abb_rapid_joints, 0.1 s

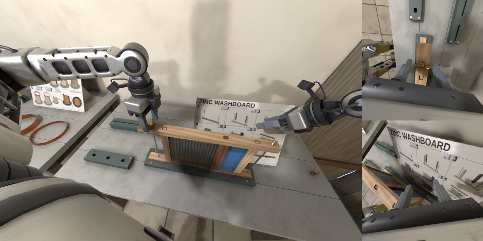R joints 92 50 -99 96 -70 46 -18, 518 -120 265, 24 60 -76, 84 -53 -15, 54. L joints 99 68 -95 127 95 -91 153, 345 254 277, 0 0 -100, 100 8 0, 55. Torso joints 467. Base. Head 24 45. Camera 115 33 583, 65 29 -70, 41 -91 0
T_ROB_R: MoveAbsJ [92.2,49.9,-99.5,96.2,-69.5,45.8,-17.9], vmax, fine, tool0;
T_ROB_R: g_MoveTo 54.0;
T_ROB_L: MoveAbsJ [99.0,68.0,-94.6,126.8,95.0,-90.9,153.1], vmax, fine, tool0;
T_ROB_L: g_MoveTo 54.7;
Set_torso [466.5];
Set_base [0.0,0.0,0.0];
Set_head [24.0,44.6];

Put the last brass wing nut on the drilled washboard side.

T_ROB_R: MoveAbsJ [92.0,53.0,-101.7,92.7,-69.5,46.9,-20.3], vmax, fine, tool0;
T_ROB_L: MoveAbsJ [98.8,68.1,-94.8,126.9,94.7,-90.6,152.9], vmax, fine, tool0;
